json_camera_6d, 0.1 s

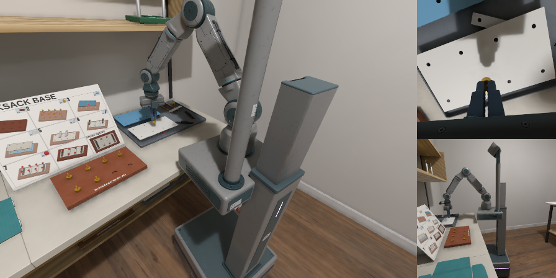R -291 -111 1013, -8 82 56, 85 -24 47, 4. Base. Camera 593, 8 -82 -56
{"arm": {"position": [-0.291, -0.111, 1.013], "rotation": [-0.519, -0.519, 0.679, 0.851, -0.236, 0.469], "gripper": 0.004}, "base": [0.000, 0.000, 0.000]}

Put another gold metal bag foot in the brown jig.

{"arm": {"position": [-0.305, -0.076, 0.957], "rotation": [-0.519, -0.514, 0.682, 0.851, -0.234, 0.471], "gripper": 0.000}, "base": [0.000, 0.000, 0.000]}
